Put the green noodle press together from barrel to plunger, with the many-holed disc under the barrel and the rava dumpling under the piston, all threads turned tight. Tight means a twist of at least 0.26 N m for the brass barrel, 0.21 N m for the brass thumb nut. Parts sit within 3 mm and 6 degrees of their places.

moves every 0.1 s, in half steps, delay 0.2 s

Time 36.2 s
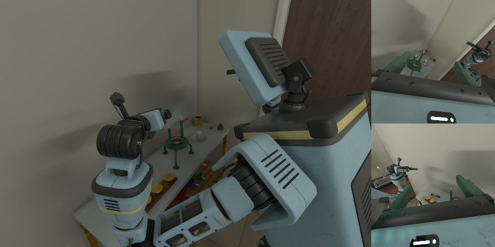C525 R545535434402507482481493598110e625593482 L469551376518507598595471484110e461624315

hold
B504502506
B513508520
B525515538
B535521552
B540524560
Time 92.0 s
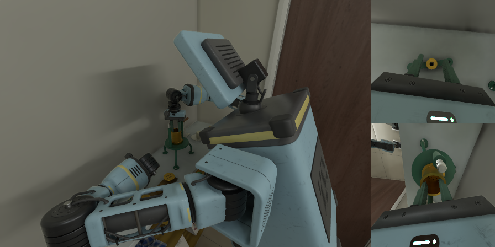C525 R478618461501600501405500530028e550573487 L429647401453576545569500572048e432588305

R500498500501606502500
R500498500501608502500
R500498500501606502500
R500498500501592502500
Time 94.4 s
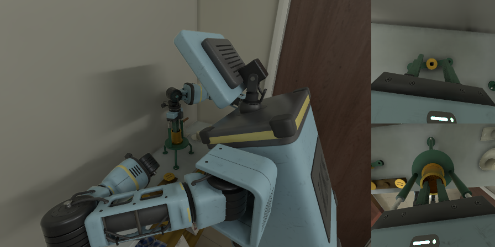C525 R478616462501600501541499591019e550569487 L429647401453576545569500572048e432588305

R542452484502502503500
R571474484506506506500
R575504520512512511500
R562528562519518518500
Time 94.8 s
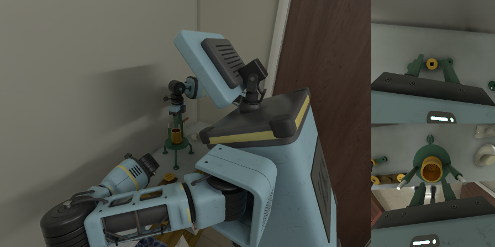C525 R484607459499600502542498591046e553565488 L429648401453576545569500572048e432588305

R551542584522520522500
R545544590520520523500e597520532
R543542591520520523500
R545540590520520523500
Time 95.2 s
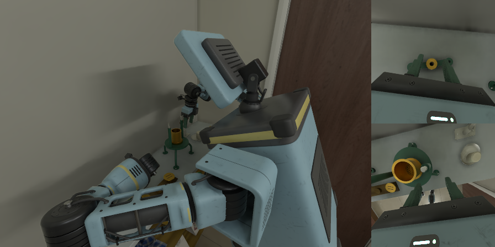C525 R498614475484597519556493583059e576568497 L429648401453576545569500572048e432588305

R545540590521520525500
R545542590521520525500
R545540590519518526500
R544540588519518526500e589530494
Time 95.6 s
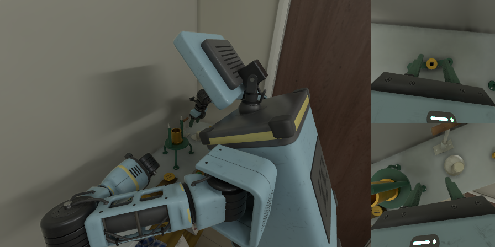C525 R508623494471589536568493573059e596575500 L429647401453576545569500572048e432588304

R540542586518518527500
R533544579515516523500
R522552562511510517500
R505550544508506509500
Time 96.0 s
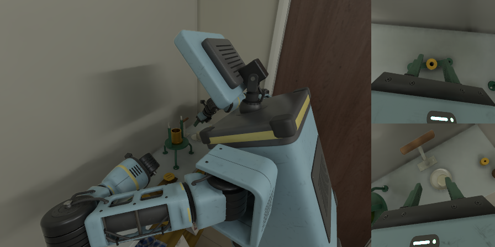C525 R516632512461577550578499563059e613582499 L429647401453576545569500572048e432588305

R498540526
R494528513
hold
hold
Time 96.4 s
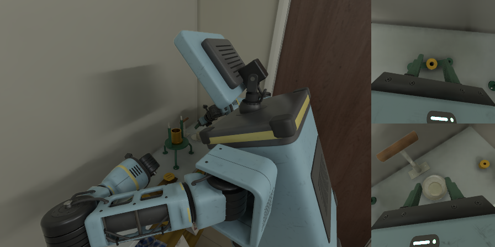C525 R516640518459574554579500561059e614585498 L429647401453576545569500572048e432588305

hold
R500500500
R500502500
R499508498
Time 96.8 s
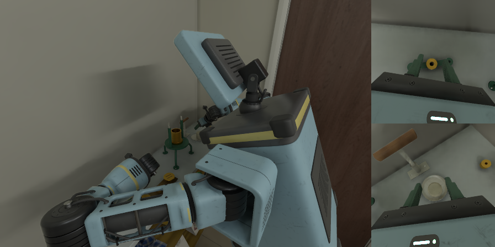C525 R516641519459574554579500561059e614586498 L429647401453576545569500572048e432588305

R499514498
R499522498
R499528498
R498530497
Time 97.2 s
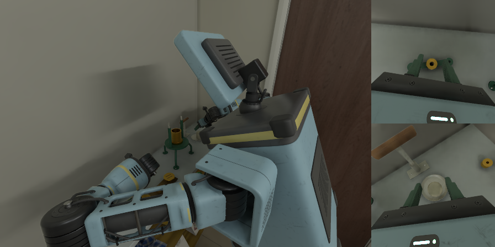C525 R516644519459574554579500561059e613587498 L429647401453576545569500572048e432588305

R499528498e494502502
R500522500
R500514500
R500510500
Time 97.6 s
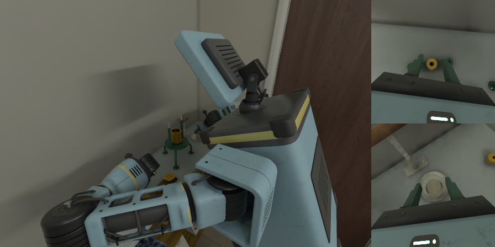C525 R516649518459574554579500561059e612588499 L429647401453576545569500572048e432588305

hold
R500500500
R500500500500500500497
hold
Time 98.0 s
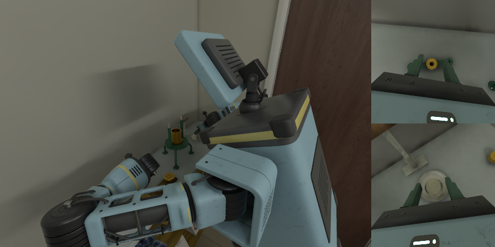C525 R516651518459574554579500561059e612589499 L429647401453576545569500572048e432588305

R500500500500500500497
hold
R500500500500500500497
hold
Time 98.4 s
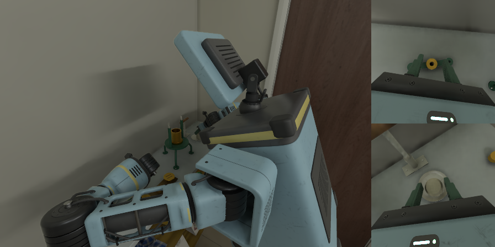C525 R516651518459574554579500561053e612589499 L429647401453576545569500572048e432588305

R500500500500500500497
hold
R500500500500500500497
hold
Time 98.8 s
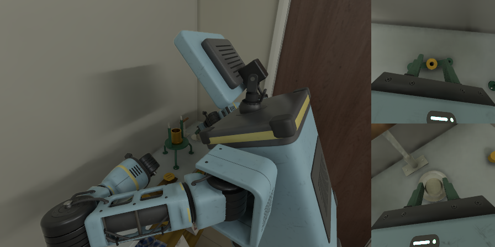C525 R516651518459574554579500561047e612589499 L429647401453576545569500572048e432588305

R500500500500500500497
hold
hold
hold
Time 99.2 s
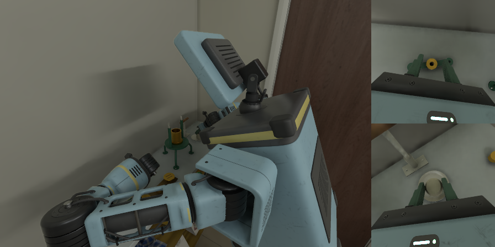C525 R516651518459574554579500561041e612589499 L429647401453576545569500572048e432588305

hold
R500498500500500500497
R500498500500500500496
hold
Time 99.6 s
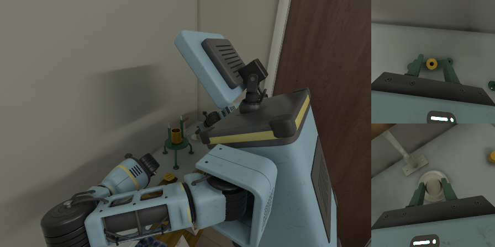C525 R516651518459574554579500561040e612589499 L429647401453576545569500572048e432588305

R500500500
R500498500
R500492500
R499480498
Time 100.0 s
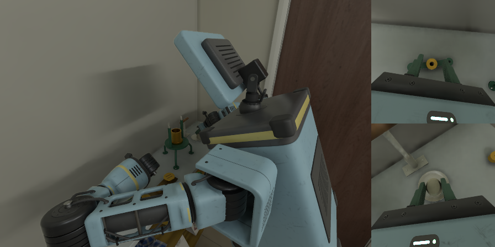C525 R516650518459574554579500561038e612589499 L429647401453576545569500572048e432588305

R497462492500498500500
R494446480500496500500
R486436457500490500500
R476434434500484500500
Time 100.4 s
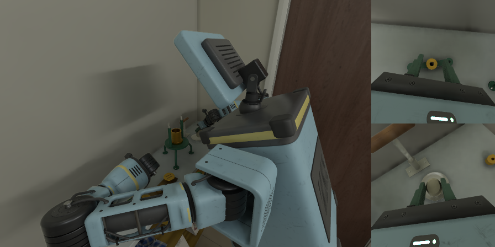C525 R515643516458574553579500562038e613586499 L429647401453576545569500572048e432588305

R469434420500482500500e477478505
R468438411500480500500e468472506
R467438409500480500500e461472506
R467438409500480500500e457476507
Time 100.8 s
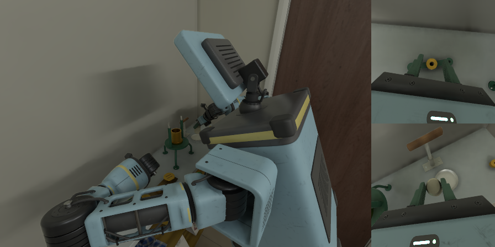C525 R510629500452574547570500571038e609582500 L429647401453576545569500572048e432588305

R467436409498480501500e453470505
R468438408500480500500e447468504
R467434409500480500500e440460499
R467438409500480500500e438460497
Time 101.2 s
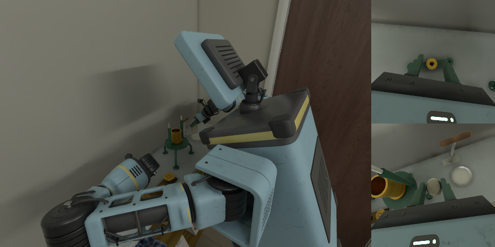C525 R504617483446574541560500580038e601577500 L429647401453576545569500572048e432588305

R467438409500478500500e434456491
R466440412500480500500e433458489
R460448428500482500500e441464486
R454458451498486501500e446470483
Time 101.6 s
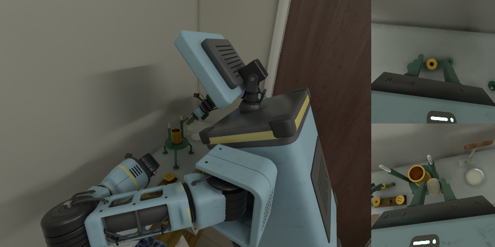C525 R497604464440574532547500588038e588568499 L429648401453576545569500572048e432588305

R450482485498490501500
R450498511
R463508520
R477504515
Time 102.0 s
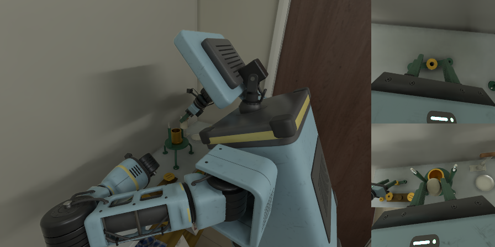C525 R486598457438574526539500592038e575564496 L429647401453576545569500572048e432588305

R488502508
hold
hold
hold
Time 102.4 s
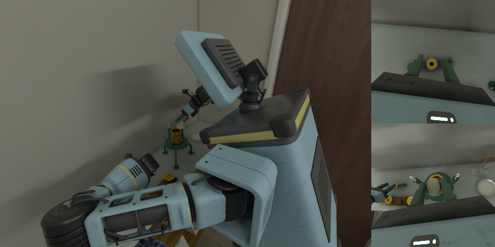C525 R482598459437574526539500592038e573565496 L429647401453576545569500572048e432588305

R493500504
R485504510
R477508515501500497500
R473512518
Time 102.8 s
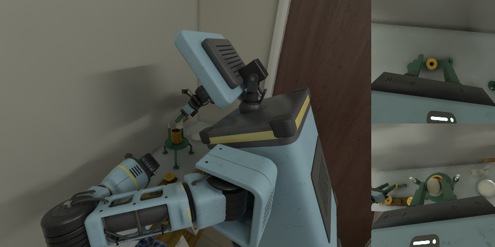C525 R481599460437573526539500592038e573565496 L429647401453576545569500572048e432588305

R480516513
R490520507
R497520502e501504502
R500520500
